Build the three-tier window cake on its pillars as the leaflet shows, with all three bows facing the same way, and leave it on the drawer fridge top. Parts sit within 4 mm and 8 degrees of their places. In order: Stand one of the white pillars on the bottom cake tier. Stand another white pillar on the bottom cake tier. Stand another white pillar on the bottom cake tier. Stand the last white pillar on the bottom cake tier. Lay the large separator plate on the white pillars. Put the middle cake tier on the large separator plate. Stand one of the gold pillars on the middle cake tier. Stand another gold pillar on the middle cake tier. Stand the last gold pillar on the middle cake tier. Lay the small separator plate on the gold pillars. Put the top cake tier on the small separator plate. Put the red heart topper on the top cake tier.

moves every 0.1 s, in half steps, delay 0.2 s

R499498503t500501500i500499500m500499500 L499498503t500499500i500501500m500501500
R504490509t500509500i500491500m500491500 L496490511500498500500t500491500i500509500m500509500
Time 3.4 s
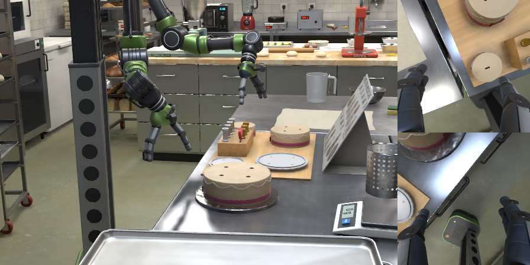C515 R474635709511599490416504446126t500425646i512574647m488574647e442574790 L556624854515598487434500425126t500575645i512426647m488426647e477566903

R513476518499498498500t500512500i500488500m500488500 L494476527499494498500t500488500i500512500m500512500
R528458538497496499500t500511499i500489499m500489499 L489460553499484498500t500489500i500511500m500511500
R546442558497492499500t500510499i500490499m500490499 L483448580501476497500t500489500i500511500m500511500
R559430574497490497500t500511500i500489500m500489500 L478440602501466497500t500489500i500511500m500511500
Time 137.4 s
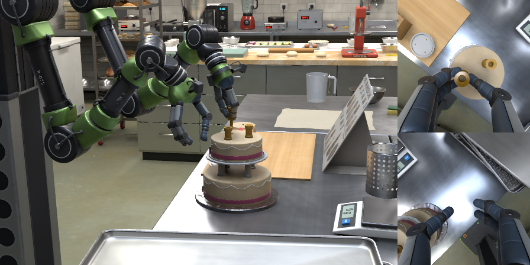C515 R495598613520594473420500440036t500473645i512526647m488526646e410605638 L522598678524596514536505407008t500513646i512488647m488489646e449597727

L497504499506500495500
L497508499
L496510502502500499500
L497512503
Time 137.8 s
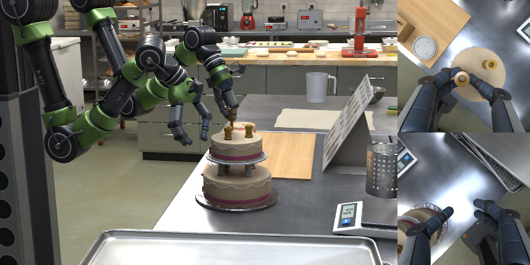C515 R495598613521594473420500440036t500473645i512526647m488526646e410605638 L522598678527595518536508407008t500513646i512488647m488489646e448597727

L497514503
L499514503
L498514501
L498512501
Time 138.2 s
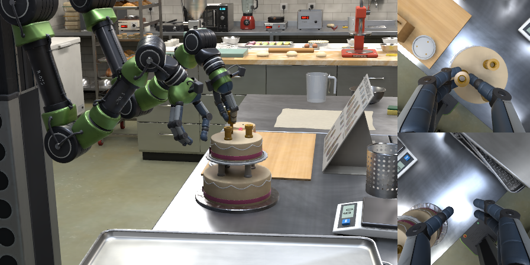C515 R495598613520594473420500440036t500473645i512526647m488526646e410605638 L522601678527595519536508407008t500513646i512488647m488489646e447598727

L498512501
L499512503
L499514503
L499514503
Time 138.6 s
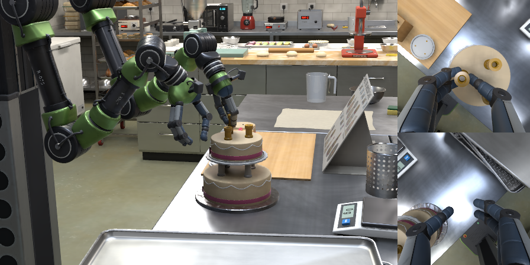C515 R495598613521594473420500440036t500473645i512526647m488526646e410605638 L522603678527595519536508407008t500513646i512488647m488489646e446598728

L498512501
L496512502
L496512502
L496514502
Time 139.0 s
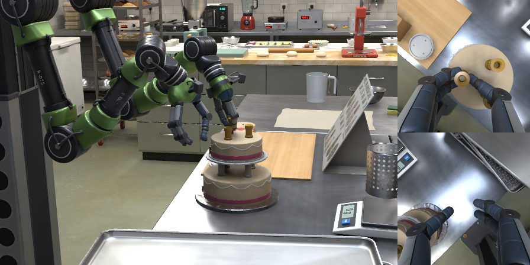C515 R495598613521594473420500440036t500473645i512526647m488526646e410605638 L522606678527595519536508407008t500513646i512488647m488489646e445599729

L498514501
L499510503
hold
L499502503
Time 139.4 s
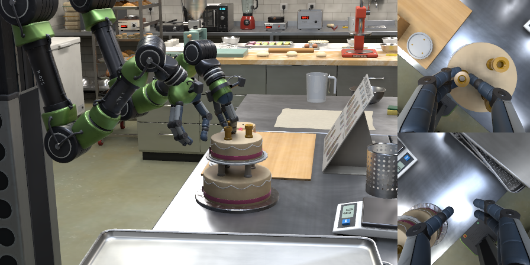C515 R495598613521594473420500440036t500473645i512526647m488526646e410605638 L522608678527595519536508407008t500513646i512488647m488489646e443600730

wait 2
Lt500495498i500506498m500502499
Lt500501500i500501500m500501500
Lt500502500i500499500m500498500
Lt500503500i500497500m500497500
Lt500503500i500496500m500496500
Lt500507500i500491500m500491501
Lt500507500m500492501
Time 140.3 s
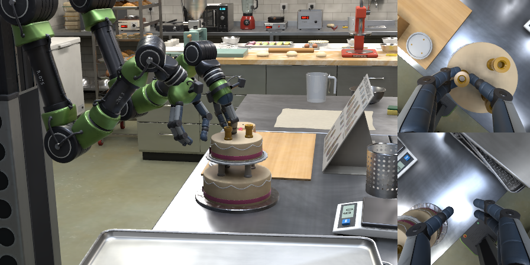C515 R495598613521594473420500440036t500473645i512526647m488526646e410605638 L522609678527595519536508407012t500515646i512486647m488488646e443600730

Li500495499
Lm500497500
hold
hold
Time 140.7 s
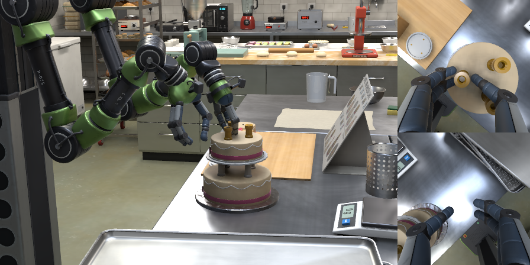C515 R495598613521594473420500440036t500473645i512526647m488526646e410605638 L522609678527595519536508407027t500523646i512478647m488479647e443600730

hold
L498480501
L497458503
L498434521
L497426543499500503500t500504500i500496500m500496500
L500446579496498506500t500512500i500488500m500487500
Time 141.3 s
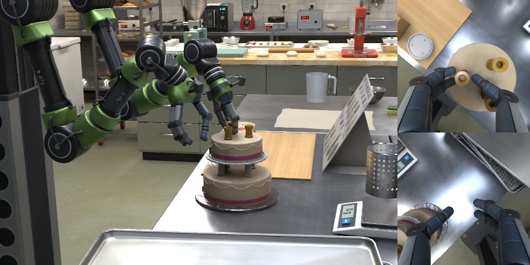C515 R495598613520594473420500440036t500473645i512526647m488526646e410605638 L522606678527595519536508407029t500523646i512477647m488478647e444599729

L499478606494496507500t500520500i500480500m500480500
L499512625493496510500t500525500i500475500m500475500
R497498503 L499530630491496510500t500526500i500473500m500473500
L500544627492494512500t500526500i500473500m500473500
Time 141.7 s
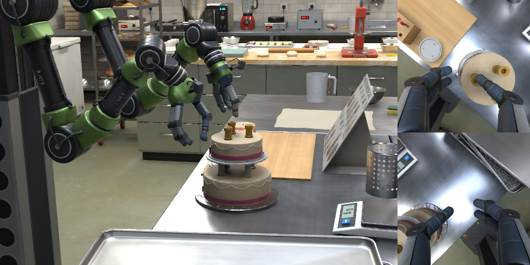C515 R495598612521594473420500440036t500473645i512526647m488526646e410605638 L522597689524595517537507407050t500534646i512467647m488467647e447599731

L499554621492494512500t500523499i500477499m500476499
L500564614492494512500t500521496i500479496m500479496
L501574609490494511500
L499584601490494511500
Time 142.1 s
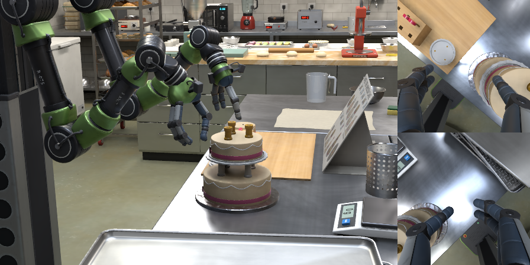C515 R495597613521594473420500440036t500473645i512526647m488526646e410605638 L522604711517598513539505408117t500567646i512434647m488434647e442602743

L499592595491494510500
L499600581494496511500
L500608568493496510500
L499612551493496510500
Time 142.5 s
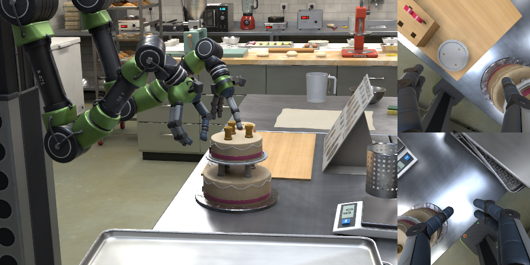C515 R495598613521594473420500440036t500473645i512526647m488526646e410605638 L522618729510599507542502409126t500580643i512421644m488421644e435605750

L498608536494496507500
L498588521
L498564510
L497534503500500500500
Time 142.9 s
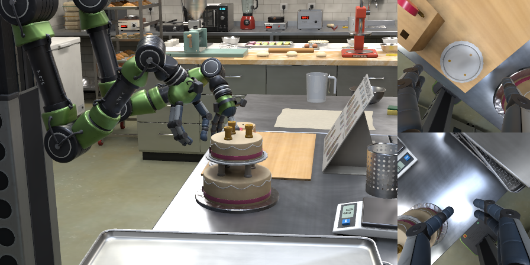C515 R495598613521594473420500440036t500473645i512526647m488526646e410605638 L523637739504600503544501410126t500580643i512421644m488421644e430606753

L498514501
hold
hold
hold
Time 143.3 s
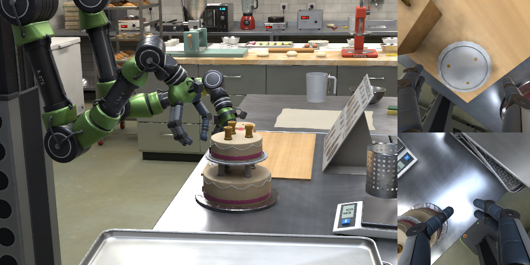C515 R495597613521594473420500440036t500473645i512526647m488526646e410605638 L522646740503600502544501410126t500580643i512421644m488421644e428606753

hold
hold
L497498499
hold
L499498498
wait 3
L497510499
L497522499
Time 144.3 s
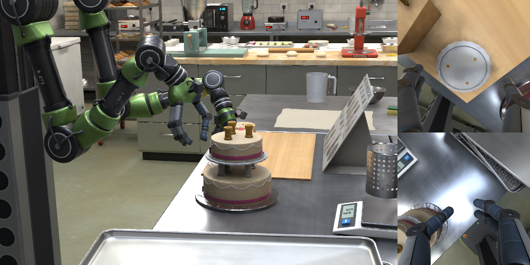C515 R495598613520594473420500440036t500473645i512526647m488526646e410605638 L523646739503600502544501410126t500580643i512421644m488421644e428606753

L497536499
L498542501
L498540501
L498532501
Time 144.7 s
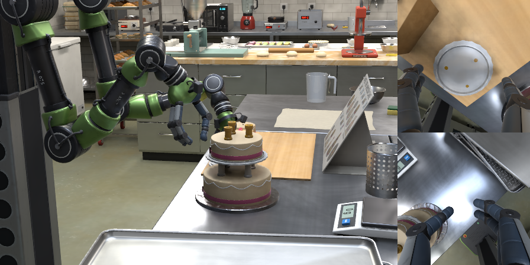C515 R495598613520594473420500440036t500473645i512526647m488526646e410605638 L523650739503600502544501410126t500580643i512421644m488421644e428606753

L498518501
hold
hold
Lt500496502i500504502m500504502
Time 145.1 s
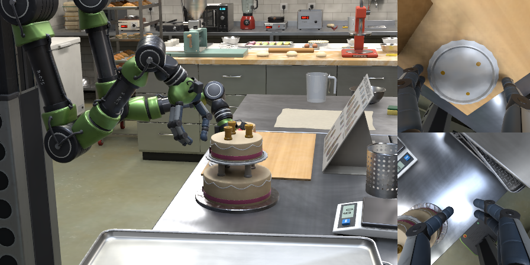C515 R495598613520594473420500440036t500473645i512526647m488526646e410605638 L523655739503600502544501410126t500580643i512421644m488421644e427606753

Lt500495503i500505503m500505503
Li500505503
Lt500496501i500505501m500505501
Lt500494501i500506501m500506501
Lt500495500i500505500m500505500
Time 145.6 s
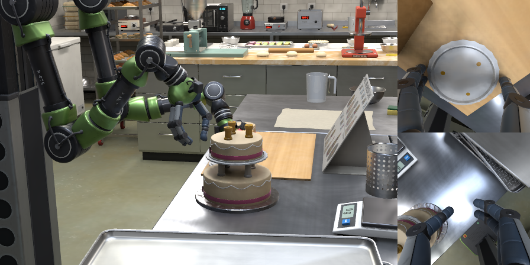C515 R495598613520594473420500440036t500473645i512526647m488526646e410605638 L523655739503600502544501410126t500576645i512425646m488425646e427606753

Lt500495500i500505500m500505500
Lt500498501i500502501m500501501
Lt500492503i500505502m500505502
Lt500486504i500510503m500510503
Lt500485504i500511503m500511503
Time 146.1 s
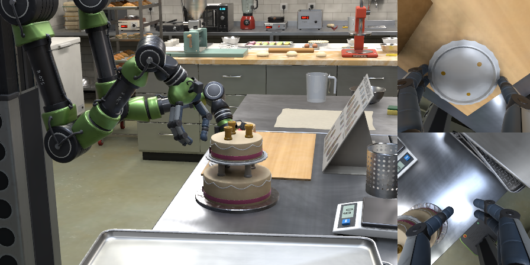C515 R495598613520594473420500440036t500473645i512526647m488526646e410605638 L523655739503600502544501410125t500572645i512430646m488430647e427606753

L498500501i500512503m500512503
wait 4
L498502501
hold
hold
L498482501
L498458501
L498422496
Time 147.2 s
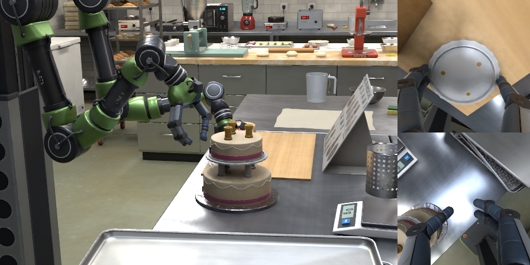C515 R495598613521594473420500440036t500473645i512526647m488526646e410605638 L523655739503600502544501410122t500570646i512430647m488431647e427606753

L499398492
L500380485
L500374476
L499372463
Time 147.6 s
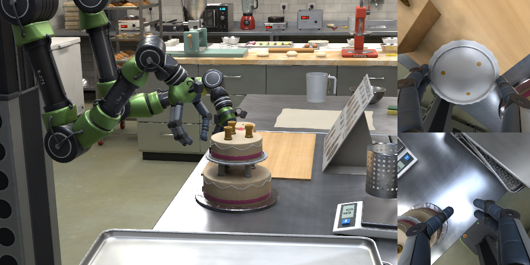C515 R495598613520594473420500440036t500473645i512526647m488526646e410605638 L523642739503600502544501410122t500570646i512430647m488431647e428606753

L500376452
L501382438
L502390427
L500402412
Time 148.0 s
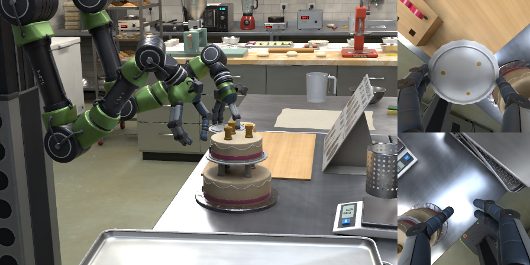C515 R495598613520594473420500440036t500473645i512526647m488526646e410605638 L523620732503600503545501410122t500570646i512430647m488431647e436605752

L502412401
L501426390
L502436383
L503452378
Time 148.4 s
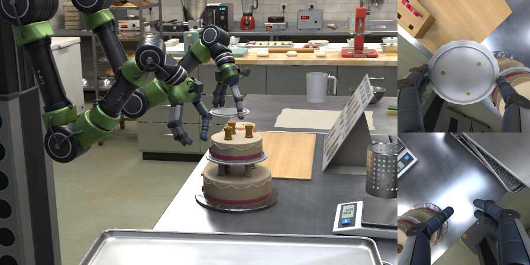C515 R495598613520594473420500440036t500473645i512526647m488526646e410605638 L524604717503600503545501410122t500570646i512430647m488431647e446601747

L503462374
L502476372
L501486370
L502500377
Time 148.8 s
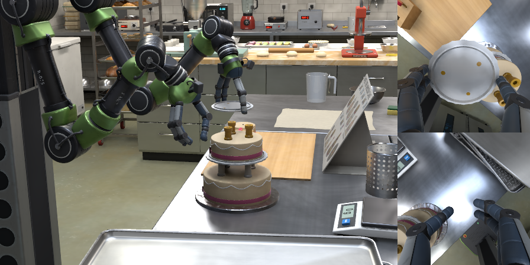C515 R495598613520594473420500440036t500473645i512526647m488526646e410605638 L525596695503600503545501410122t500570646i512430647m488431647e454597737

L502510387
L501522419
L498528452
L499524483497498499500
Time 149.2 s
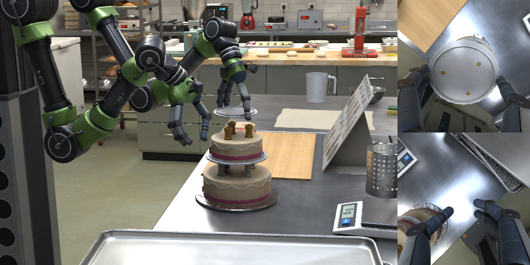C515 R495598613520594473420500440036t500473645i512526647m488526646e410605638 L525596674502600503544502410122t500570646i512430647m488431647e458592726

hold
hold
hold
hold
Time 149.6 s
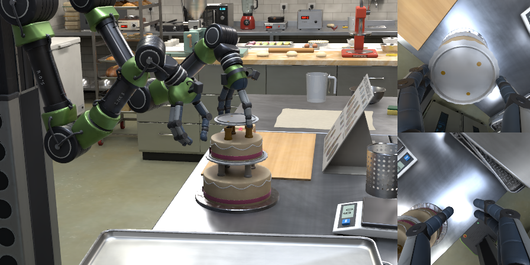C515 R495598613521594473420500440036t500473645i512526647m488526646e410605638 L525600669503600502545501411122t500570646i512430647m488431647e457592724

hold
L498500501
L497502503500502500500
L497506503
L497510503
L498512501
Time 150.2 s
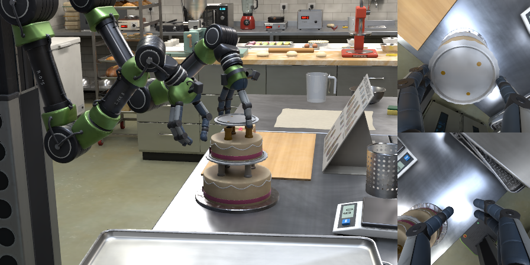C515 R495598613520594473420500440036t500473645i512526647m488526646e410605638 L525600669503600502545501411122t500570646i512430647m488431647e456592724

L498512501
L498512501
hold
hold
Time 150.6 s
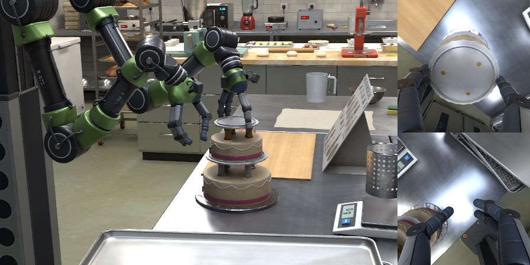C515 R495598613521594473420500440036t500473645i512526647m488526646e410605638 L525602670503600502544501410122t500570646i512430647m488431647e456593725

hold
Lt500493502i500506502m500506502
Lt500499500i500500501m500500501
Lt500502500i500498500m500499500
Lt500503500i500498500m500498500
Lt500503500i500497499m500497499
Lt500506498i500494498m500494498
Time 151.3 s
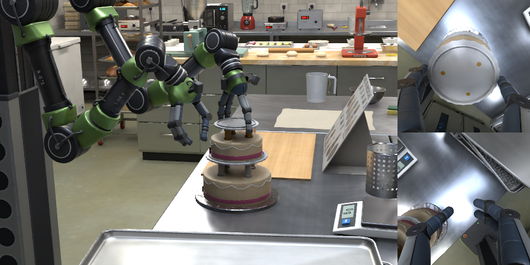C515 R495598613520594473420500440036t500473645i512526647m488526646e410605638 L525603670503600502544501410126t500573646i512428647m488429647e455593725

hold
Lm500496498
Lt500502499
hold
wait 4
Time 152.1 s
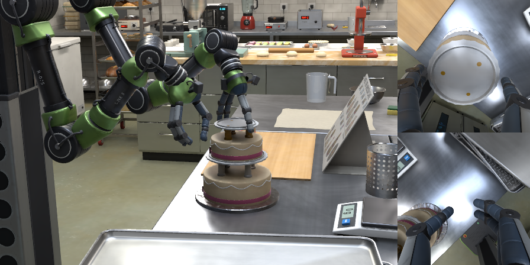C515 R495598613521594473420500440036t500473645i512526647m488526646e410605638 L525603670503600502544501410126t500579643i512422645m488422644e455593725

L499498503
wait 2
L497478503
L497458508t500496502i500506502m500503502
L501444537501498497500t500489502i500507502m500511502
L506448572i500505501
L511466607502498495500i500506501
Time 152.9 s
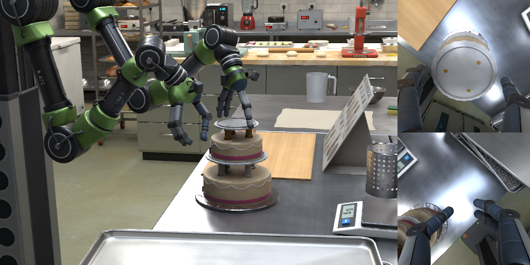C515 R495598613520594473420500440036t500473645i512526647m488526646e410605638 L525599670503600502544501410126t500577644i512425646m488424645e456593725

L513486628502498495500i500505500
L513502637504498494500t500496501i500503501m500503501
L513510637505498496500t500499500i500501499m500500501
L512516635506498493500m500499500
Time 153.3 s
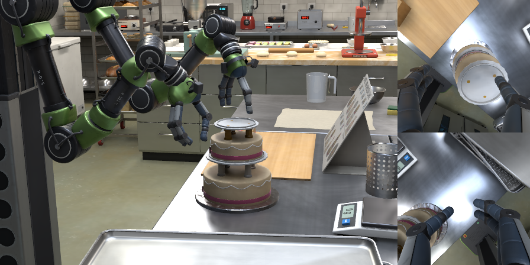C515 R495598613521594473420500440036t500473645i512526647m488526646e410605638 L527594688506600503546500411118t500568645i512433647m488434646e458594730

L511520633506496493500t500501500m500499500
L512524635506496493500t500501500
L512524635506496493500
L512526635505496491500
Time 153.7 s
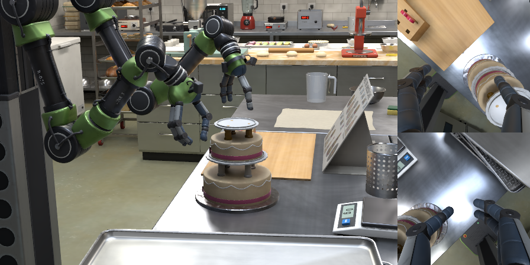C515 R495598613521594473420500440036t500473645i512526647m488526646e410605638 L530597712510599506547500412117t500567646i512433646m488433647e454598741

L511528633507496490500
L512530630507496490500
L512532630507496490500
L512532630507496490500
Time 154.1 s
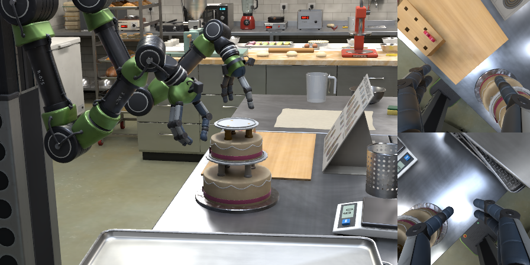C515 R495598613521594473420500440036t500473645i512526647m488526646e410605638 L533602735515599509549500413117t500568646i512433646m488433647e449600750

L512534630507496490500
L512534630507496490500
L512534630507496490500
L510536629507496490500
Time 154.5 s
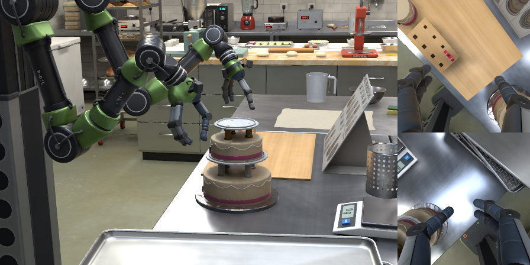C515 R495598613521594473420500440036t500473645i512526647m488526646e410605638 L535607758520597512551500414117t500568646i512433646m488433647e445602756

L510536629507496490500
L511538629505496491500
L511538629505496491500
L511540629505496491500
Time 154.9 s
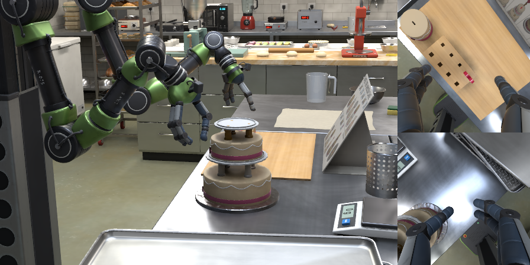C515 R495597613521594473420500440036t500473645i512526647m488526646e410605638 L538614781525596516553500415117t500568646i512433646m488433647e443602762

L511540629507496492500
L513542626507496492500
L512546624506496493500
L512548624506498493500
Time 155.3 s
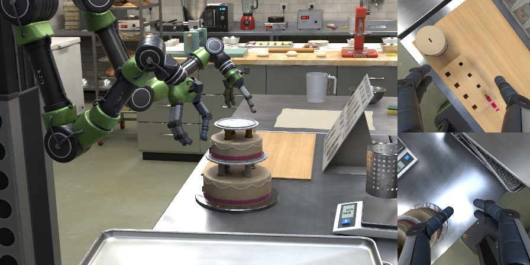C515 R495597613521594473420500440036t500473645i512526647m488526646e410605638 L541621804529594519555500416117t500568646i512433646m488433647e444601768

L511550622504498494500
L510552616504498494500
L509554603504498494500
L505552575
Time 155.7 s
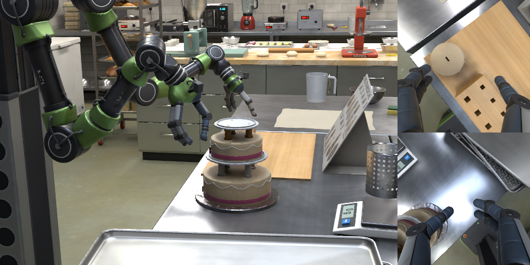C515 R495597613521594473420500440036t500473645i512526647m488526646e410605638 L543630825532592521556500417117t500568646i512433646m488433647e447598777

L502544543503498497500
L499526518
hold
hold
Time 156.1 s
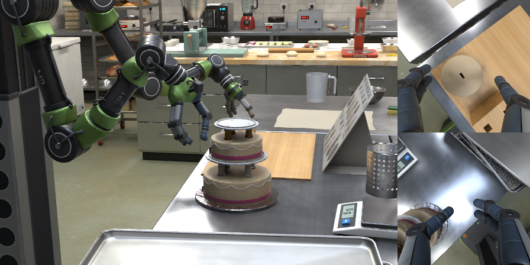C515 R495597613520594473420500440036t500473645i512526647m488526646e410605638 L545639838534591523557500418117t500568646i512433646m488433647e450595783

hold
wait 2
L497498499
L497498497
hold
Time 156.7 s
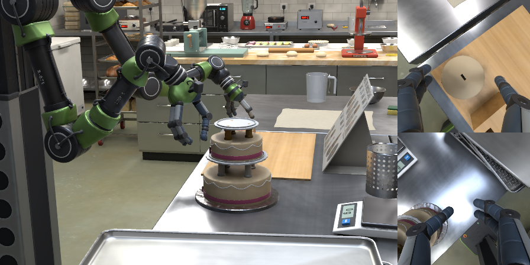C515 R495597613520594473420500440036t500473645i512526647m488526646e410605638 L545640839534591523557500418117t500568646i512433646m488433647e450595784

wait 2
L498512495
L495526494
L494544492
L496550495
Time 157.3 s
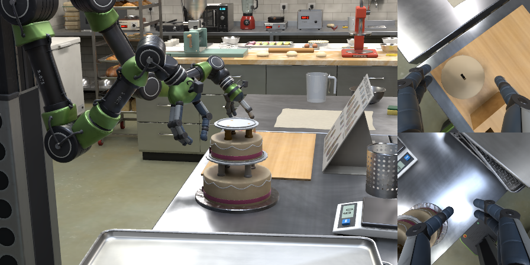C515 R495597613520594473420500440036t500473645i512526647m488526646e410605638 L544641838534591523557500418117t500568646i512433646m488433647e450595783

L497548497
L497538499
L497522499500500500500
hold
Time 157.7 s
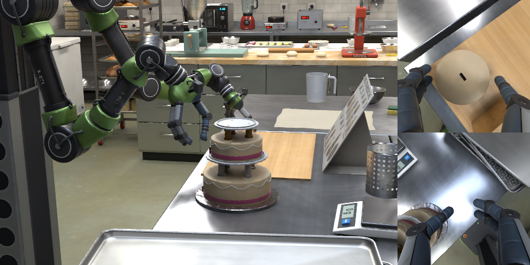C515 R495597613520594473420500440036t500473645i512526647m488526646e410605638 L544649837534591523557500418117t500568646i512433646m488433647e449595783

hold
Lt500496500i500506501m500503500
Lt500495500m500504500
Li500506501
